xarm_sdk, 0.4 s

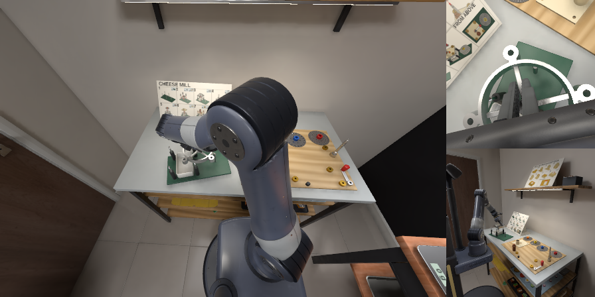R 442 263 160, 39 -32 -86, -62 -78 1, 8. Base. Camera 16 157 679, 62 2 -78, 3 -100 0
arm.set_servo_cartesian([442.2, 262.8, 160.2, 179.6, -30.4, -38.5])
arm.set_gripper_position(58)
base.move(0.0, 0.0, 0.0)

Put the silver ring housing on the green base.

arm.set_servo_cartesian([441.0, 324.1, 152.9, 179.7, -30.3, -31.7])
arm.set_gripper_position(0)
base.move(0.0, 0.1, 0.0)
